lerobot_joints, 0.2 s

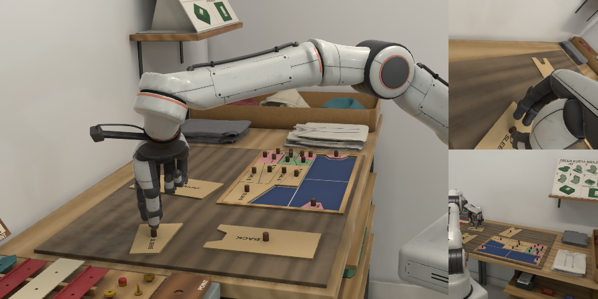R joints -61 49 49 -71 107 67, 527 554 61, 1 0 -100, 80 -60 1, 20, tips 21 46 176, 34 87 178, 9 87 178, -14 57 93, -30 56 85. Torso joints 347. Base. Camera -323 1276 503, 65 -71 -27, -75 -66 -3
{"j1.pos": -60.7, "j2.pos": 48.9, "j3.pos": 48.9, "j4.pos": -71.0, "j5.pos": 106.8, "j6.pos": 66.6, "grip.pos": 14, "thumb_x.pos": 21.3, "thumb_y.pos": 46.0, "thumb_z.pos": 176.4, "index_x.pos": 34.0, "index_y.pos": 87.1, "index_z.pos": 177.6, "middle_x.pos": 9.2, "middle_y.pos": 87.0, "middle_z.pos": 178.1, "ring_x.pos": -13.8, "ring_y.pos": 57.5, "ring_z.pos": 93.5, "little_x.pos": -30.1, "little_y.pos": 55.7, "little_z.pos": 84.8, "t1.pos": 347.1, "forward.pos": 0.0, "left.pos": 0.0, "turn_left.pos": 0.0}

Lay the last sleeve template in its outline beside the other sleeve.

{"j1.pos": -60.6, "j2.pos": 48.7, "j3.pos": 49.2, "j4.pos": -70.5, "j5.pos": 106.1, "j6.pos": 66.7, "grip.pos": 15, "thumb_x.pos": 21.2, "thumb_y.pos": 45.6, "thumb_z.pos": 176.4, "index_x.pos": 34.0, "index_y.pos": 87.1, "index_z.pos": 177.6, "middle_x.pos": 9.2, "middle_y.pos": 87.8, "middle_z.pos": 178.1, "ring_x.pos": -13.8, "ring_y.pos": 57.5, "ring_z.pos": 92.6, "little_x.pos": -30.5, "little_y.pos": 55.8, "little_z.pos": 84.4, "t1.pos": 347.1, "forward.pos": -0.1, "left.pos": -0.2, "turn_left.pos": 0.0}
